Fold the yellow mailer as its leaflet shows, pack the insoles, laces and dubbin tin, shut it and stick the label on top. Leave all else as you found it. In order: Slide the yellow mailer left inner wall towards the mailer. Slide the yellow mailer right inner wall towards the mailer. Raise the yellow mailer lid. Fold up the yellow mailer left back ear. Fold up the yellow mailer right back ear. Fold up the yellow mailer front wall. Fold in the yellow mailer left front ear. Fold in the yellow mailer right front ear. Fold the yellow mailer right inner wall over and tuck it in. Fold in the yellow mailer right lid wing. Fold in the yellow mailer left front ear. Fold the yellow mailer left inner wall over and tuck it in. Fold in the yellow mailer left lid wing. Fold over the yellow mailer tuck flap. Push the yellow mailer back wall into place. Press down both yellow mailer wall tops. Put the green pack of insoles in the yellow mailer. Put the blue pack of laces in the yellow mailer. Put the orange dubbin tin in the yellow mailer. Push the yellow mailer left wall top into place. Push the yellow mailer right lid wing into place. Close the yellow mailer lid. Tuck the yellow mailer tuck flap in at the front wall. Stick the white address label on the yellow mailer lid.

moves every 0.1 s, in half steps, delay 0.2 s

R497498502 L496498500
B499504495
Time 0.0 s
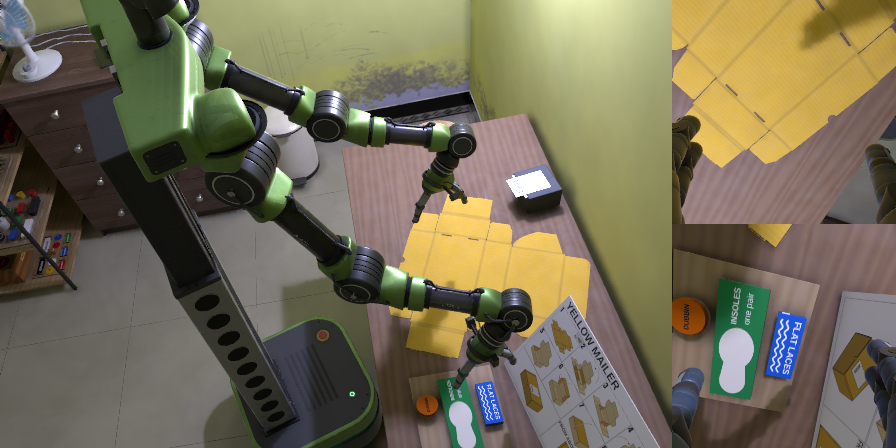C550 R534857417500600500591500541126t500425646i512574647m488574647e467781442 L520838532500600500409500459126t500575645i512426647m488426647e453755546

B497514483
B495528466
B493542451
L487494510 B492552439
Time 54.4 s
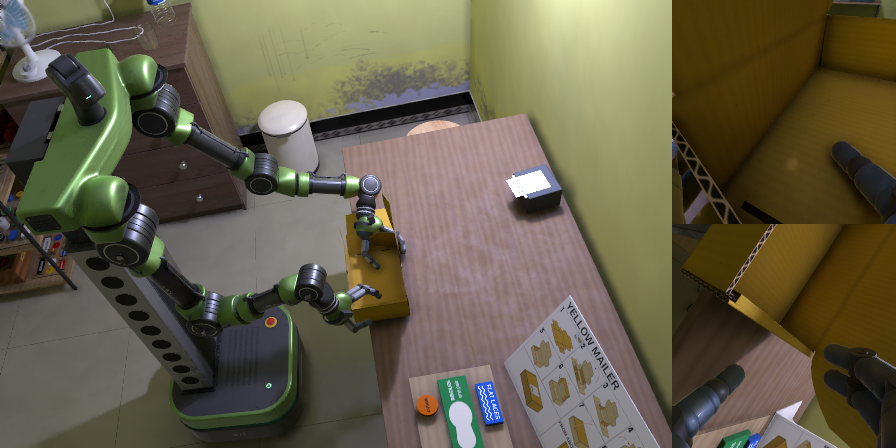C550 R466868471572561535542423548064t500459646i512540647m488540647e354852468 L479890532548538421413509451076t500547645i512453647m488454646e388836582

R525468484617564513500
R540462494620558518500
R550462500621552524500
R557464503617542533500 Li500502499
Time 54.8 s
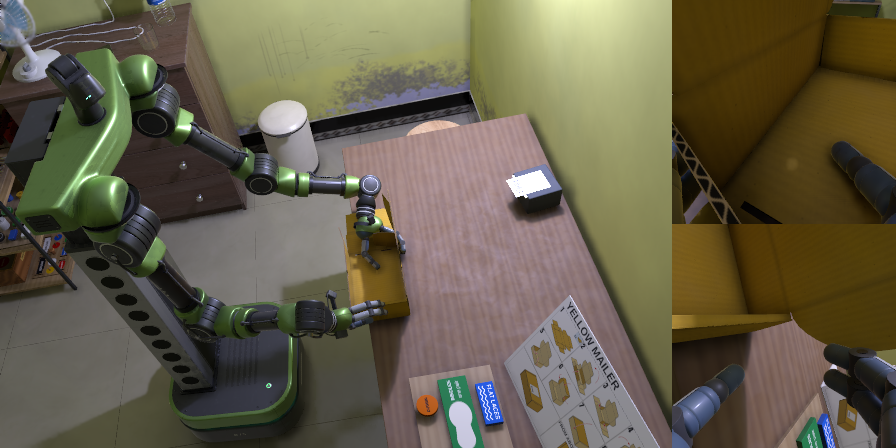C550 R470864466584541537552420470064t500459646i512540647m488540647e354852465 L479890532548538421413509451076t500547645i512453647m488454646e388836582

R558470506613534538500
R550476507594524537500
R538484506572516531500 Li500501500
R524490505545510519500
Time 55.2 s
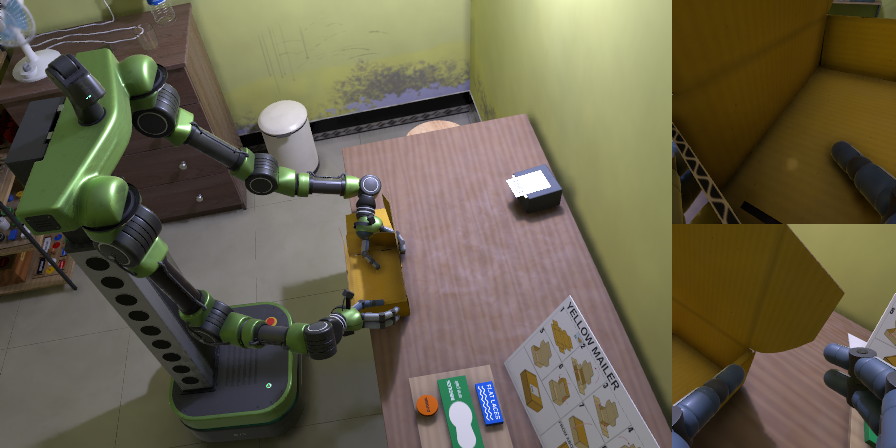C550 R480858467586532539548472417064t500459646i512540647m488540647e362850460 L479890532548538421413509451076t500547645i512454646m488454646e388836582

Li500501501
Lt500505501
hold
hold
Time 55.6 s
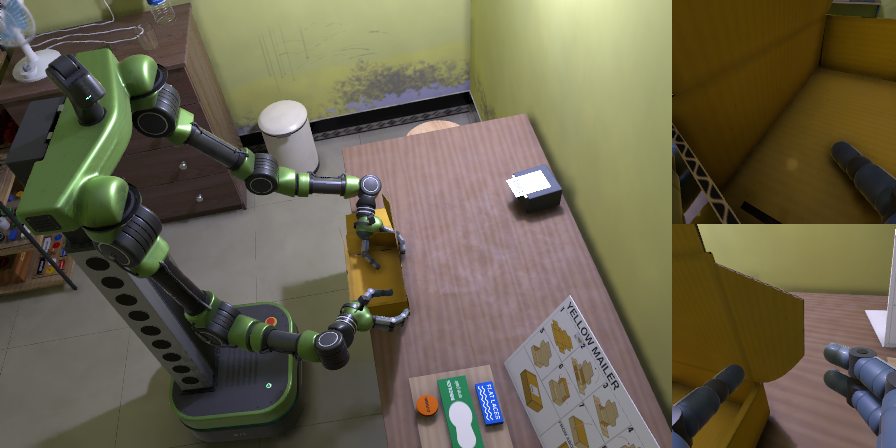C550 R484856468585531542545500410064t500459646i512540647m488540647e364849459 L479890532548538421413509451076t500547646i512454647m488454646e388836582

Li500501500
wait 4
R529502502500490500500 Lt500506500
R551502508500484500500
R546500529500480500500
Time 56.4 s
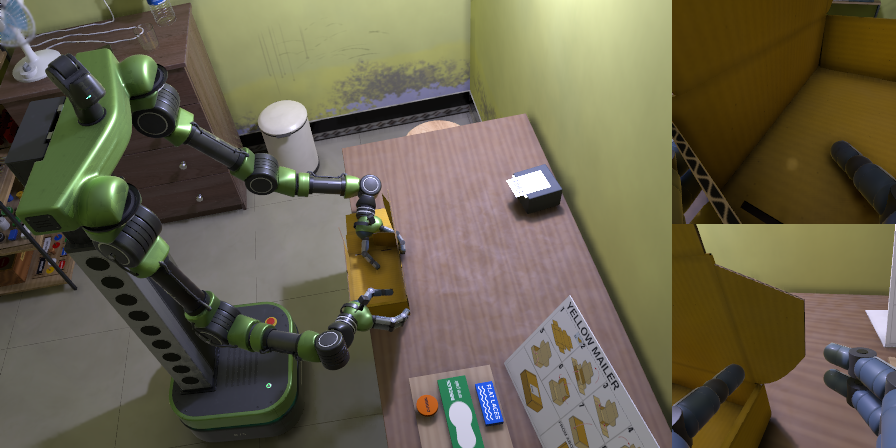C550 R484856468585531543545500411064t500459646i512540647m488540647e365849459 L479890532548538421413509452076t500547646i512454647m488454646e388836582

R514502550
R466502549500498500500
R427502538500512500500 Lt500505499
R411504538500522500500
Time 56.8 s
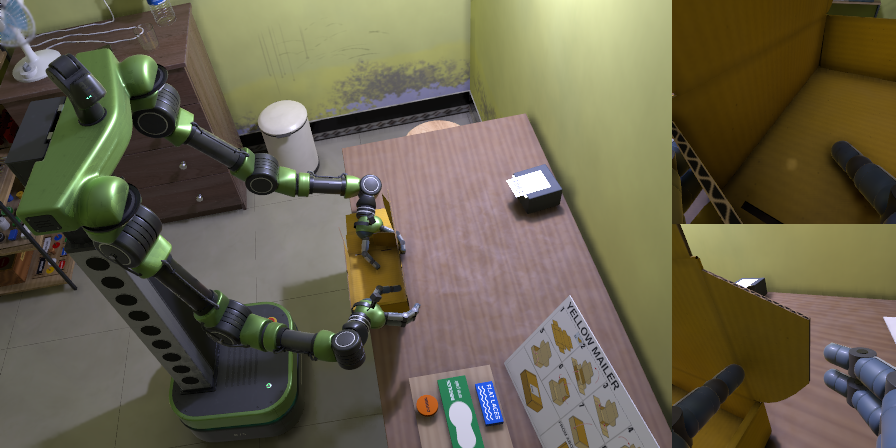C550 R490856474581531551553500415064t500459646i512540647m488540647e371847459 L479890532548538421413509452076t500547646i512454647m488454646e388836582

R415504552500530500500
R437502572500532500500
R460496584500534500500m500494499 Li500502500
R484492591502530499500m500494499 Lt500506501
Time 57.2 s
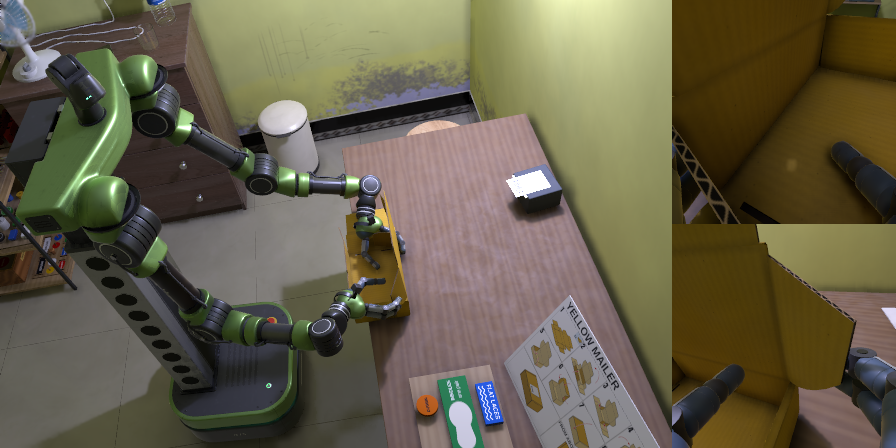C550 R474857482588531537539500408066t500459646i512541647m488544647e350853467 L479890531548538421413509451076t500547645i512454647m488454646e388836582

R505490591502526499500i500498500m500494500
R525492587i500497500
R544494579i500496500
R556498563499498498500i500495500m500499500
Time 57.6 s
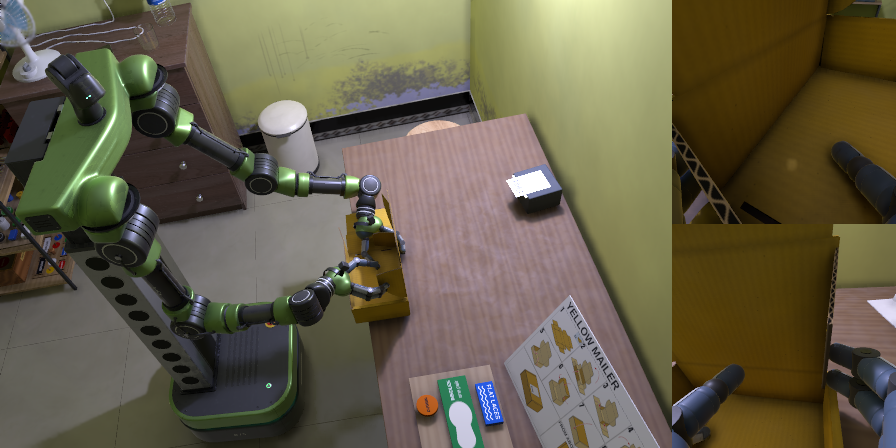C550 R473856495592531523524500403065t500459646i512543647m488539646e342854470 L479890532548538421413509451076t500547645i512454646m488454646e388836582

R557500548500494500500i500494500m500502500
R541500528500494500500i500493500
R515500510
R464500488
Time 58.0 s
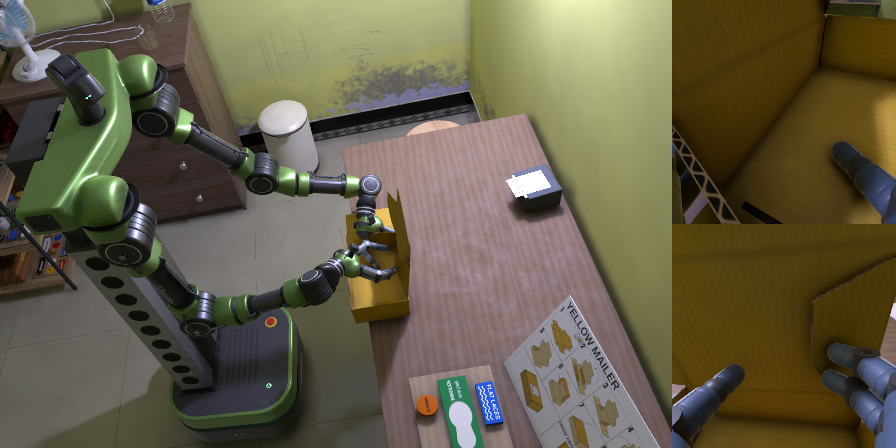C550 R482856506592531523524500403064t500459646i512541647m488538647e351853471 L479890532548538421413509451076t500548645i512454646m488454646e388835582

R420500471500498500500i500497499m500501500 Li500501501
R403500469i500499499
R410500479
R431502491i500501500 Li500503500
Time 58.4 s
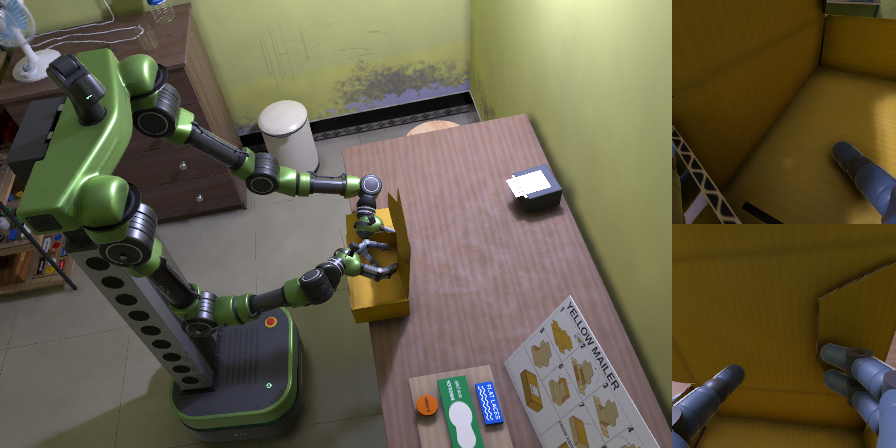C550 R473856504592531524526500403062t500459646i512537646m488540647e341854470 L479890532548538421413509452077t500548645i512453647m488454646e388836582

R447502495i500503501 Lt500505500
R469502497
Li500503500
Li500503500
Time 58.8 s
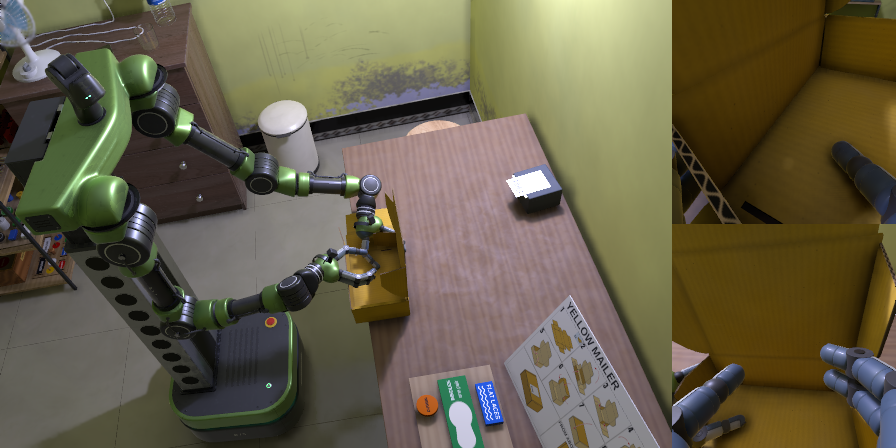C550 R463856502592531525526500403063t500459646i512539647m488540647e331854470 L479890532548538421413509451077t500548645i512453647m488454646e388836582

Ri500501500
R500500500
R500500500501500502500t500503500i500497500m500497500
R503510498501500518500t500512500i500488500m500488500 L485528497
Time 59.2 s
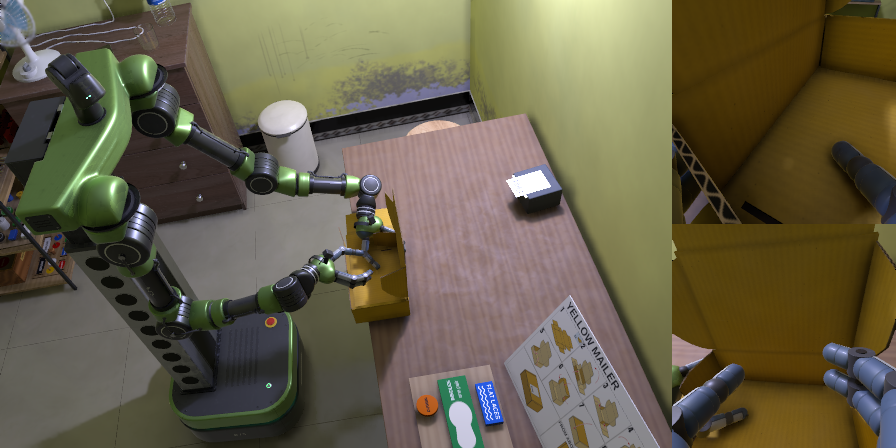C550 R462856502592531525526500403064t500459646i512540647m488540647e331854470 L479890532548538421413509451076t500548645i512454647m488454646e388836582

R510520497502498540500t500512500 L480528497
R518536495501498568500t500512500i500488500m500488500 L475528496
R522548495502496590500t500503499i500498499m500498499 L473530497
R524560494503498599500t500511497i500491498m500492498 L470530496
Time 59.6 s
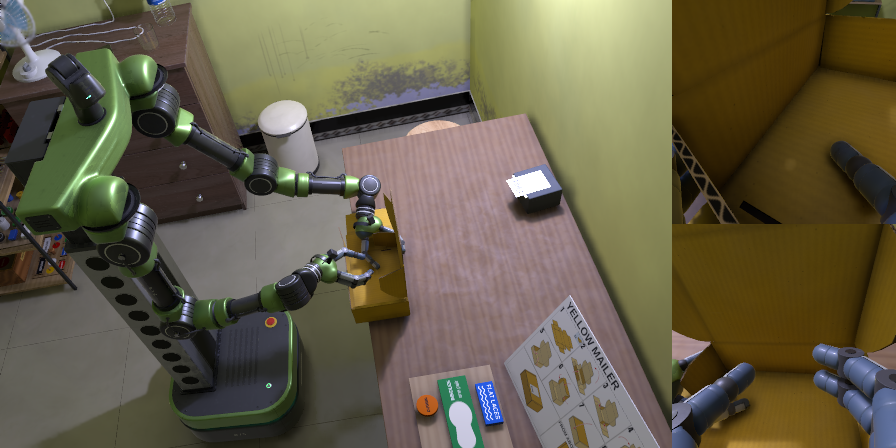C550 R463859502584548526526506404041t500471646i512529647m488529647e338854470 L479890532548538421413509451075t500546646i512453646m488454646e387837582

R523568492503498595500t500505500i500495500m500495500 L470530496i500504500
R515584494501498568500m500496501 L470528496
R507598496500498537500t500498501i500501501m500500501 L470528496i500505501
R499598498t500510497i500492498m500493498 L472528495t500509500i500505501
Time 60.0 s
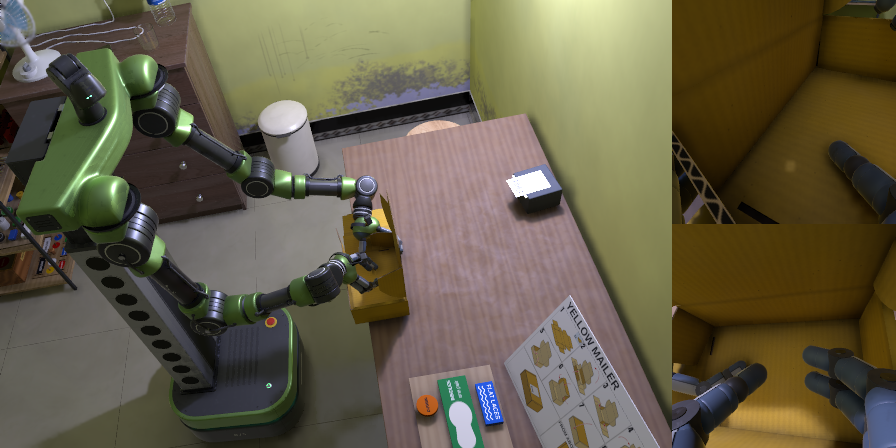C550 R467874501544585528520521404028t500478645i512523647m488523646e361851470 L476890531549537421414509450074t500545646i512453646m488453646e383839582

R497580499t500501500i500499500m500498500 Lm500501501
R497558499t500505499i500496499m500496499 L480528497t500510500i500506501
R500544500t500495502i500502501m500502501 Li500506501
R500528500 Lt500511500m500502500
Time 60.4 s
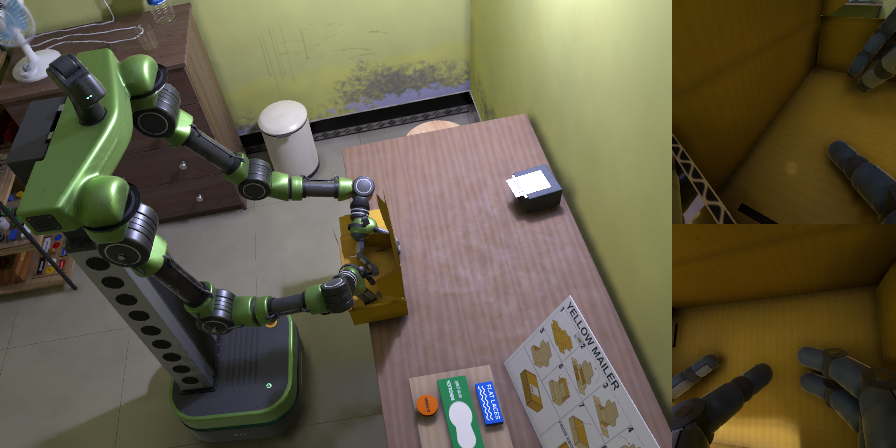C550 R467887501542586528520522404021t500481644i512519646m488520646e361851470 L475890531550537422414509450075t500545646i512453646m488453647e381840582

Li500506501
Rm500506503 Lt500512499i500507501
Rm500507504 Lm500502500
Rm500508505 Li500507500
Rm500509506 Lt500516498i500503500m500498500
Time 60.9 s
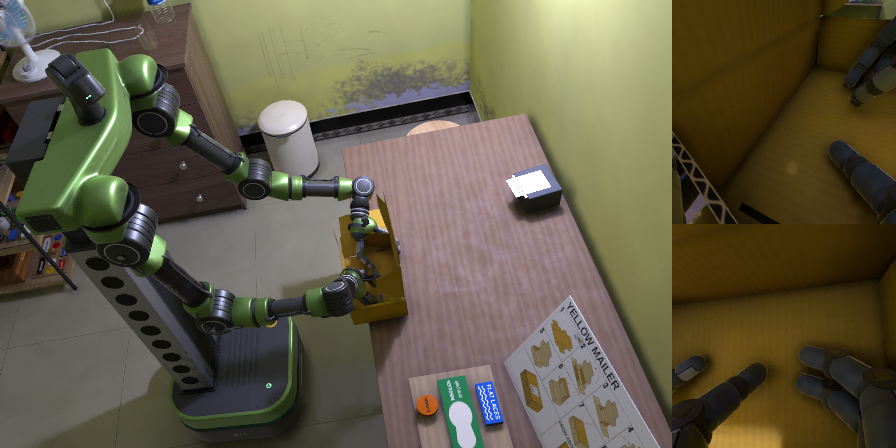C550 R467889501542586528520521404024t500478646i512521647m488516643e361851470 L475890531550537422414509450074t500545646i512454647m488454647e381840582

Rm500510506 L485516502512498500500t500526497i500493501m500488500
R497518504m500512506 L486500508513494502500t500528496i500491501m500486500
R497520504m500513506 L489486513514492504500t500529495i500490501m500490500
R497522504m500514506 L494472517513488502500t500520495i500494500m500497500
Rm500516506 L483462535516472507500t500497501i500501500m500502500
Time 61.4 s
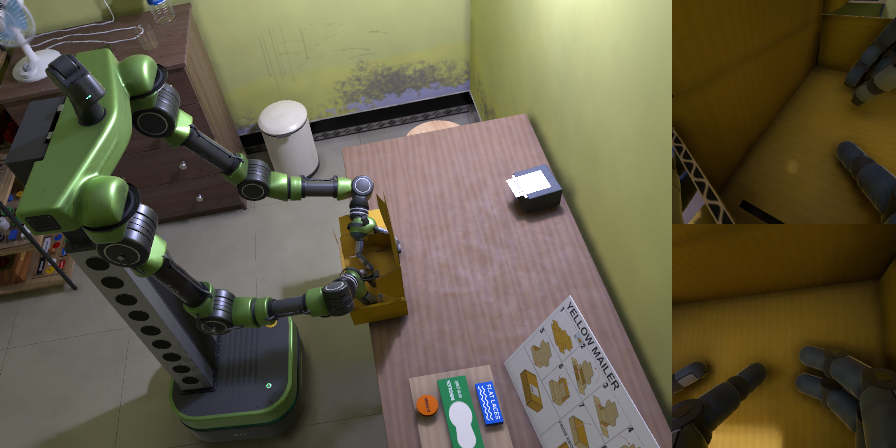C550 R467889500542586527520521404024t500478646i512521647m488515644e361851470 L474890532551541424415509448108t500569644i512444648m488442647e378842582

R496522505m500518507 L463464557518452515500t500479505i500508500m500508501
Rm500519507 L445466579518436524500t500466505i500517500m500517501
Rm500520507 L438468590518426531500t500492501i500497499m500499499
Rm500521507 L441470595516420537500
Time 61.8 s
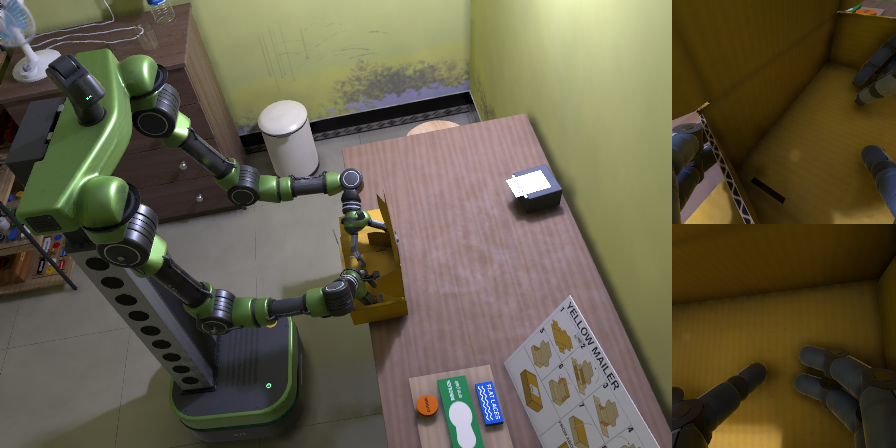C550 R467889500542586527520521404024t500478646i512521647m488516644e361851470 L469884541563553443429509430089t500555647i512450648m488449648e361849582

Rm500522507 L447474598512414542500
Rm500523507 L461482595506410544500
Rm500524506 L480492587502410545500m500498500
Rm500525506 L522498556499420539500
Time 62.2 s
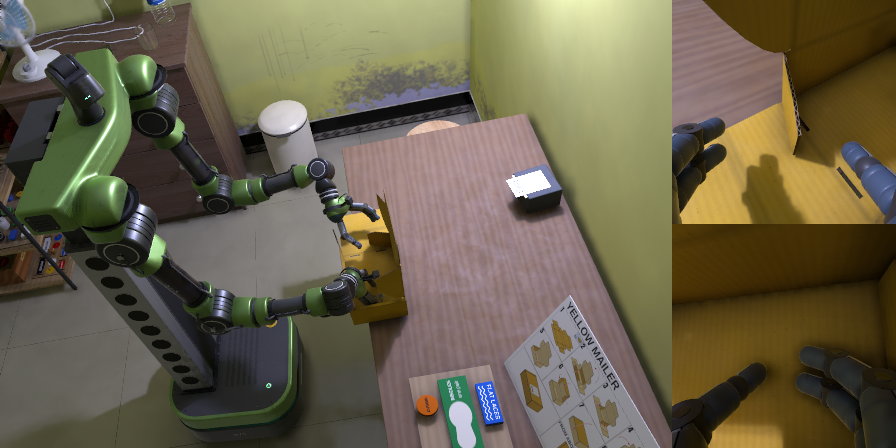C550 R467888501542586527520521404024t500478646i512521647m488516645e361851470 L461880557568570476464504407097t500558646i512443647m488444646e344853581

Rm500526506 L561498519498436533500
Rm500527506 L558498468499462519500
Rm500527506 L526498431499482507500
Rm500528506 L502500414501494497500
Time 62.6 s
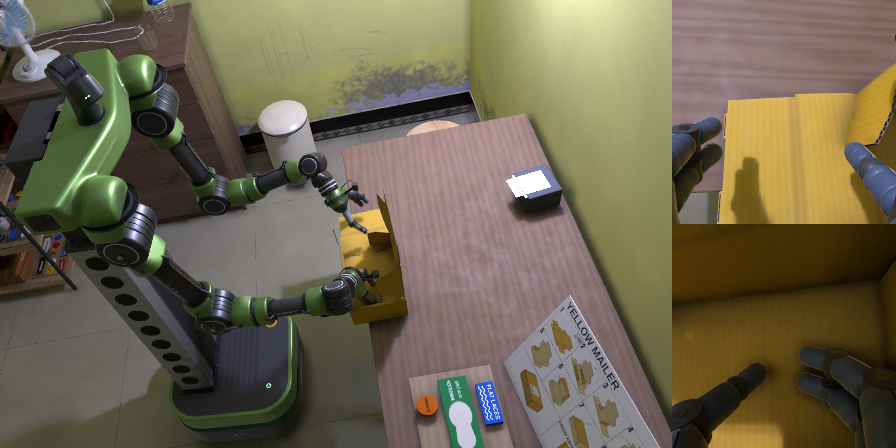C550 R467888501542586527520521404024t500478646i512521647m488517645e361851470 L465879566554584504508500400098t500558645i512443647m488443646e351852581

Rm500529506 L504500417501498490500
Rm500530506 L520502429501500486500
L533504440501502481500
Rm500531506 L544504452503502480500
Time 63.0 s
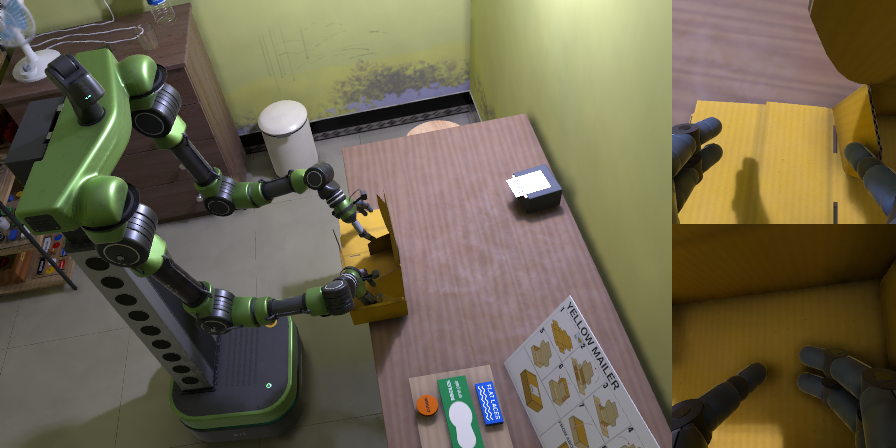C550 R467888501542586527520521404025t500478646i512521647m488518645e361851470 L467879553555583508513500401098t500558645i512443647m488443646e351852578

Rm500531505 L547504465503502480500
Rm500532505 L537502480501500486500
L515502494499500494500
Rm500532505 L478500522499500510500t500502500
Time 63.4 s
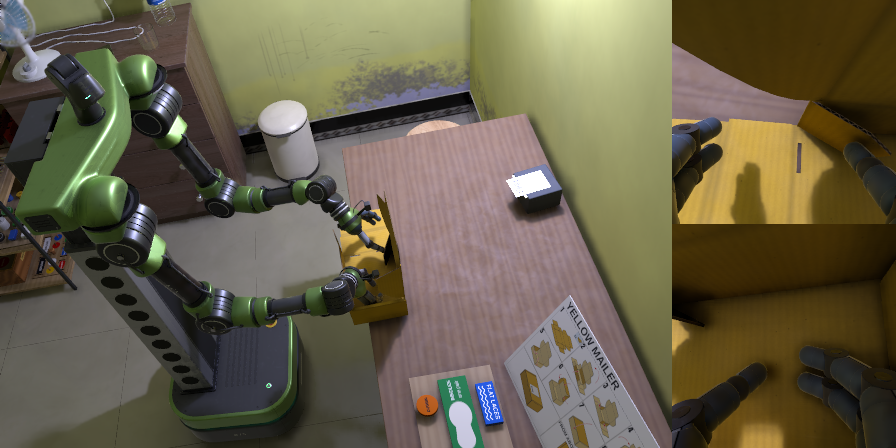C550 R467888501542586527520521404025t500478646i512521647m488518645e361851470 L475879545565576508512500401098t500558646i512443647m488443646e354851576

Rm500533505 L448498550498500524500
L449498572497500527500
L470498581497500520500
Rm500534505 L492500585498500513500t500499500
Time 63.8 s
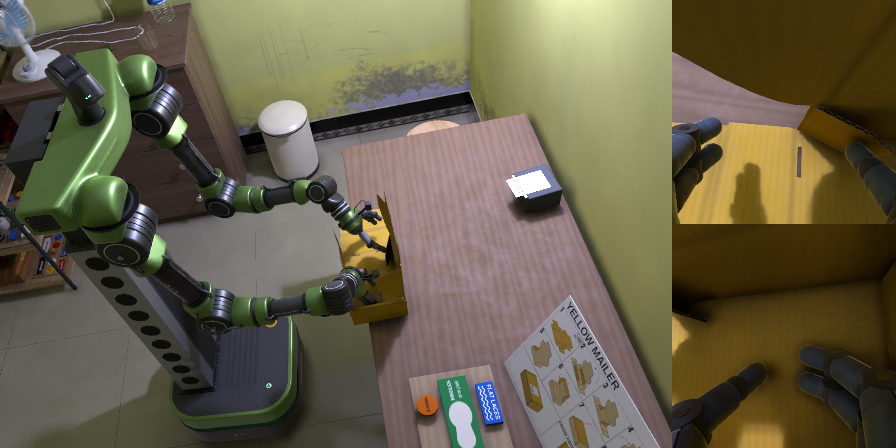C550 R467888501542586527520521404025t500478646i512521647m488518645e361851470 L470879549559580507512500401099t500559646i512443647m488443646e352852578

L501496584500500509500
L497464564501500497500
L492422539502500483500
L500394512505500468500
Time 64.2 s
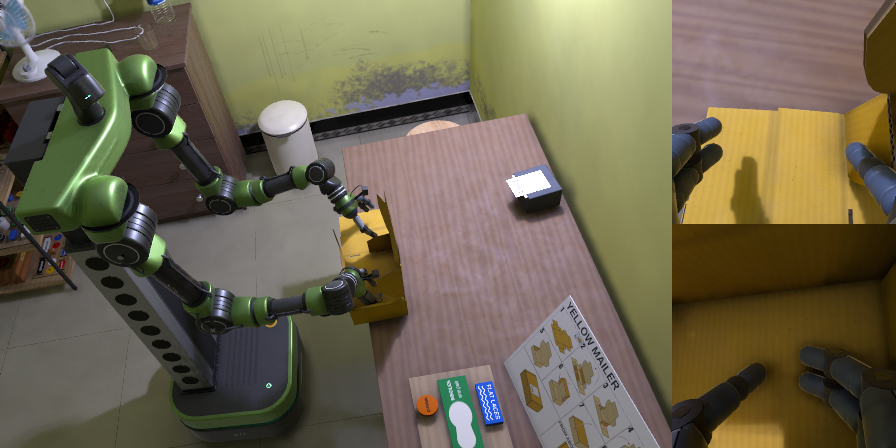C550 R467888501542586527520521404025t500478646i512521647m488519645e361851470 L467877565553584506512500401099t500559645i512443647m488443646e352852580

Rm500535504 L517388497506498462500
L545420498504498470500
L566460504
Rm500535504 L580492512502500495500
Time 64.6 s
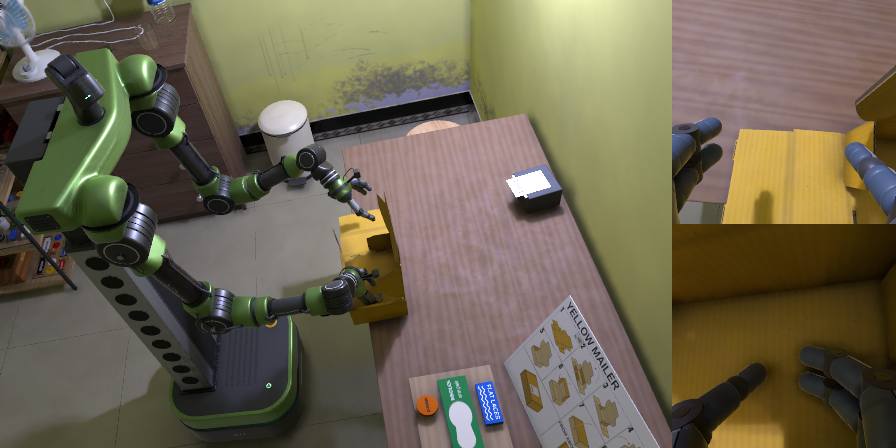C550 R467888501542586527520521404025t500478646i512521647m488519645e361851470 L468861567567574508512500401099t500559645i512443647m488443646e350852580

L582502516
L560502513
L533502507
hold
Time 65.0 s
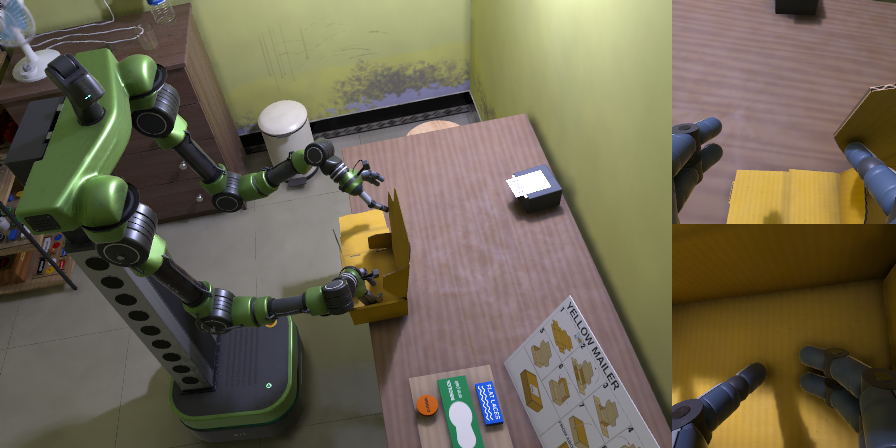C550 R467888501542586527520521404026t500478646i512521647m488520645e361851470 L481858569570571509512500401099t500559645i512443647m488443646e361849581

Lt500499500
hold
L499500498
L480500493
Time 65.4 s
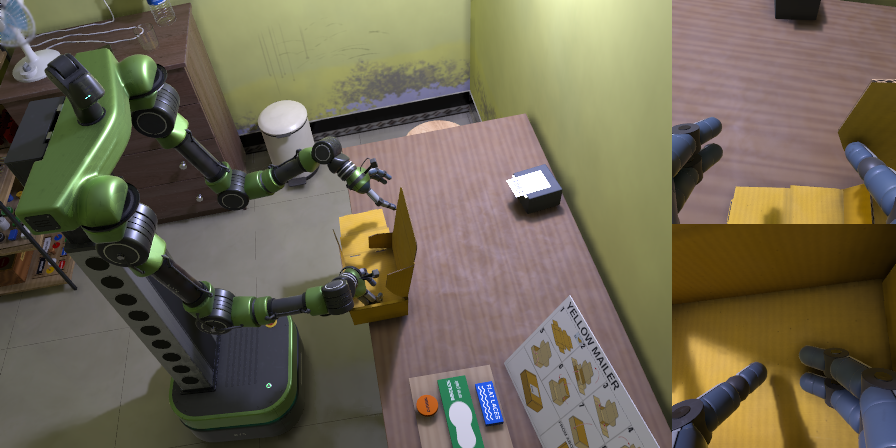C550 R467888501542586527520521404026t500478646i512521647m488520645e361851470 L484858570570571509512500401099t500559645i512443647m488443646e362849581

L454500487
L419500481499500503500
Rm500534505 L393502480499500507500
L375508490498500517500
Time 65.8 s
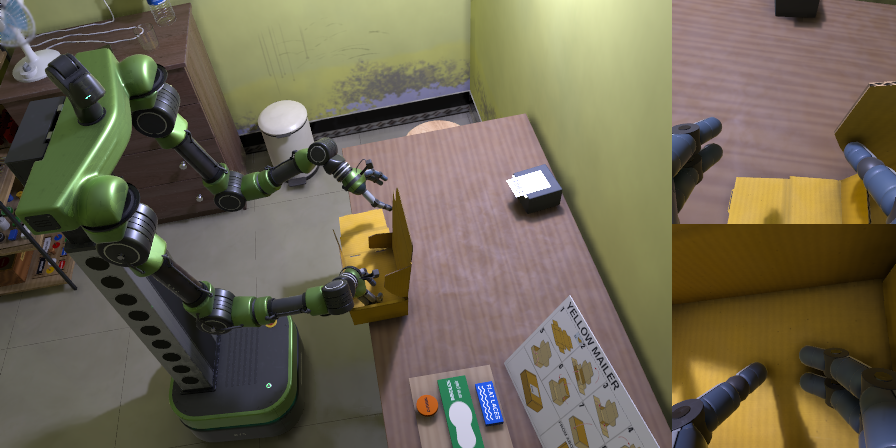C550 R467888501542586527520521404026t500478646i512521647m488519645e361851470 L474858568570571509512500401098t500558645i512443647m488443646e356851581

L370518501496500530500
L370526509495500540500
L371532508496500541500
L375544498495500537500
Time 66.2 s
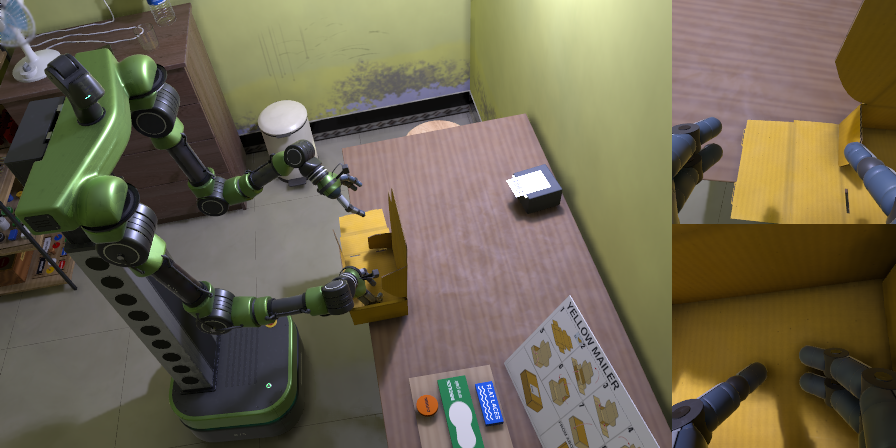C550 R467888501542586528520521404026t500478646i512521647m488520645e361851470 L454860567560580507512500401098t500558645i512443647m488443646e342853581

L385558486497500531500
L417580482
L455594486500500512500
L495576496
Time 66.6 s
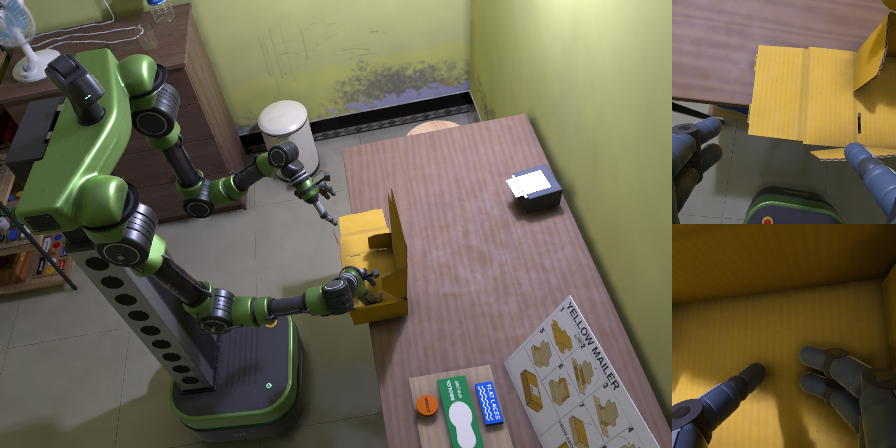C550 R467888501542586528520521404026t500478646i512521647m488520645e361851470 L434870566544590505512500401098t500558645i512443647m488443646e328854581

L527542503
L558512505
L581500501
L589498483501500502500
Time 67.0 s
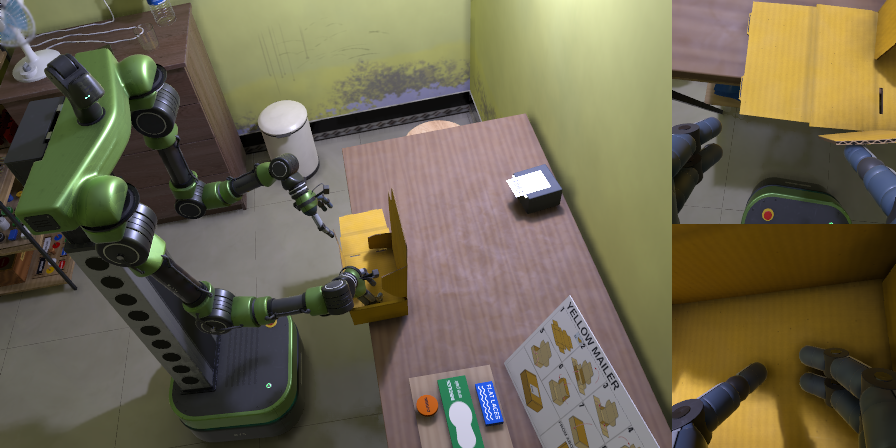C550 R467888501542586528520521404026t500478646i512521647m488520645e361851470 L437879566542591505512500401098t500558645i512443647m488443646e328854581

L587498463500500504500
L572498439498500517500t500501500
L555498421494500531500
L529498413494498547500
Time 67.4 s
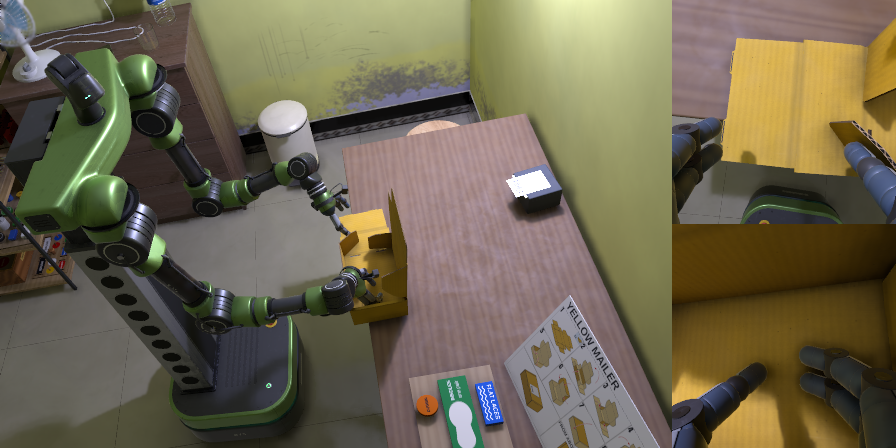C550 R467888501542586527520521404026t500478646i512521647m488520645e361851470 L451879559537593504512500401098t500558645i512443647m488443646e344853580

Rm500533505 L506498412493498554500
L480498419494500551500
L462500432495500540500
L464500456498500524500
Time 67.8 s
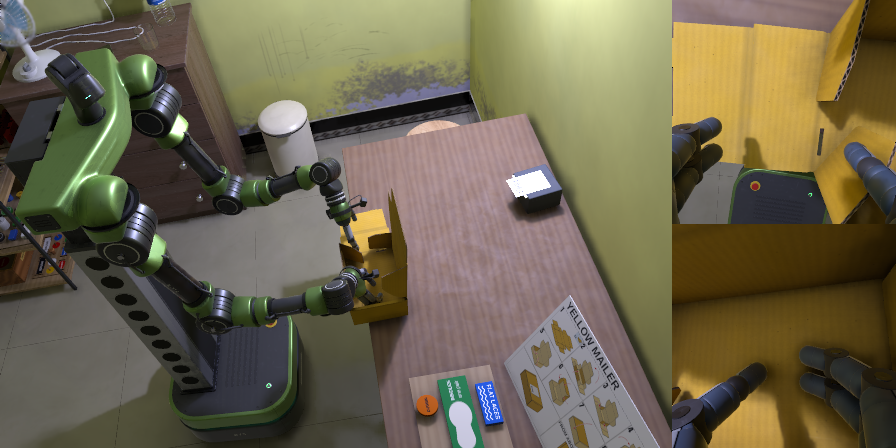C550 R467888501542586527520521404025t500478646i512521647m488519645e361851470 L452879546511599502513500401098t500558646i512443647m488443646e363849576

L481500483499500507500
L514500538502500476500
L538502589506500444500
L519506620508498429500t500501500
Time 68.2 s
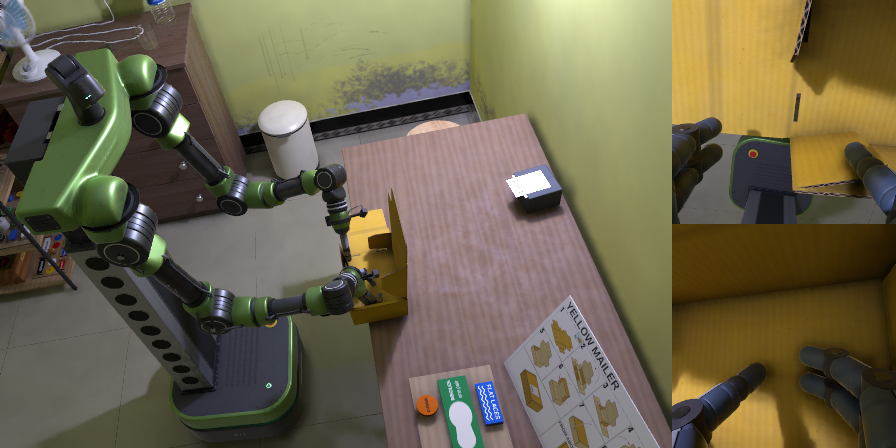C550 R467888501542586528520521404025t500478646i512521647m488519645e361851470 L449879544509600501513500401099t500559645i512443647m488443646e363849575

L474510622512494427500
L423522605515484428500t500499500
L394532584517472428500t500499500
L388540562520466434500
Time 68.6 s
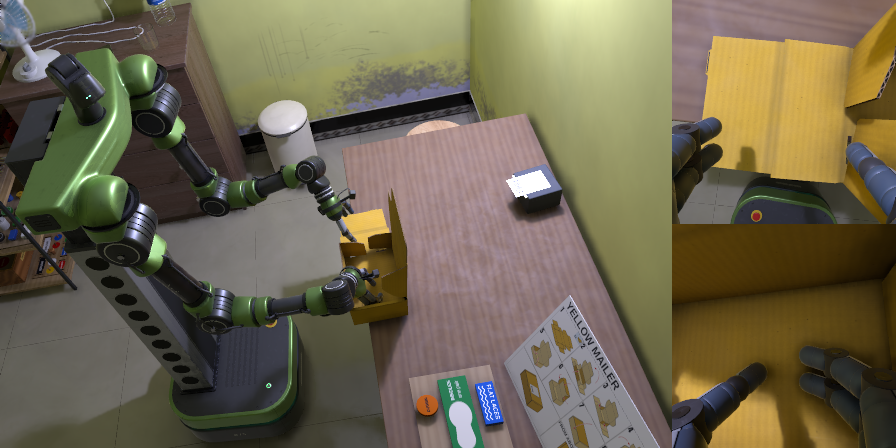C550 R467888501542586527520521404025t500478646i512521647m488519645e361851470 L447880563545589507516500401099t500559645i512443647m488443646e337854580

L399542545520464441500
L414544534521464447500
L427548529518468454500
L455558523513480465500
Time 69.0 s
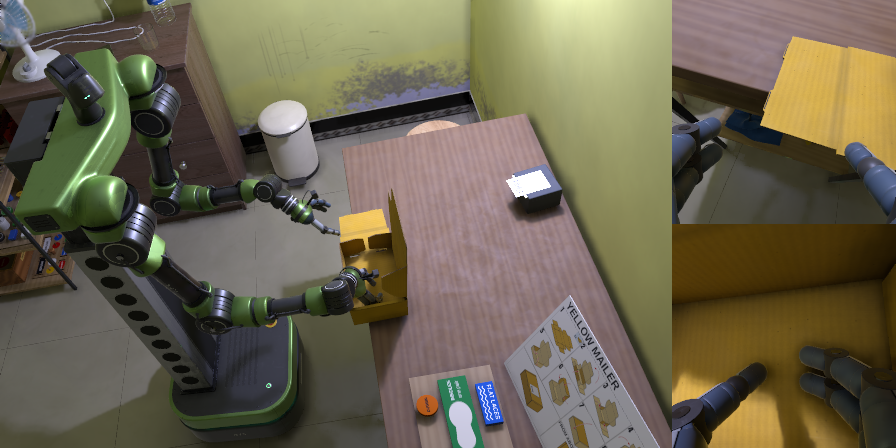C550 R467888501542586528520521404025t500478646i512521647m488519645e361851470 L430887573569566528537501407099t500559645i512443647m488443646e300848585

L484564520507490480500
L501550513
hold
L503508501
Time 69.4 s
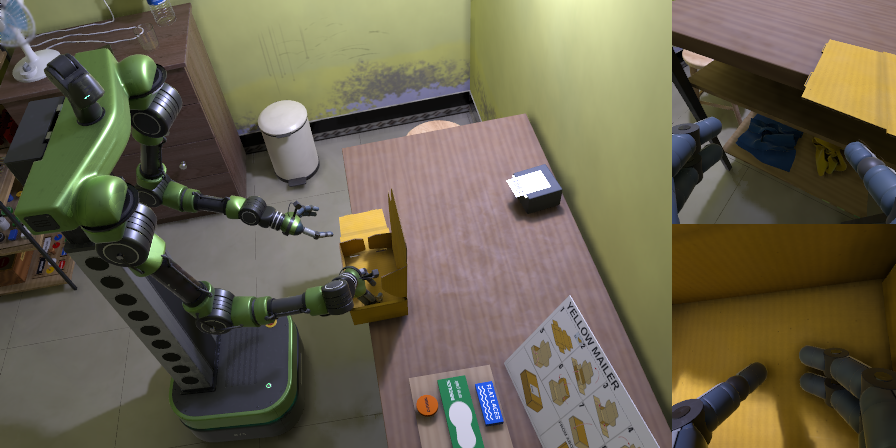C550 R467888501542586528520521404026t500478646i512521647m488520645e361851470 L424897577576553539546500411099t500559645i512443647m488443646e293845590

hold
hold
L540502503503500496500
L572498506503502494500
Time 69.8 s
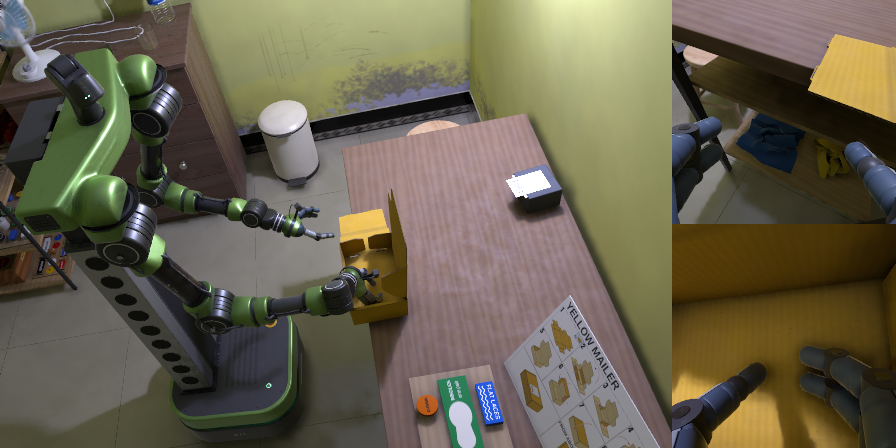C550 R467888501542586528520521404026t500478646i512521647m488520645e361851470 L425897577576553539546500411099t500559645i512443647m488443646e294845590

L575482511502508495500
L548464512498518497500
L527446515492532498500
L524440514487542493500
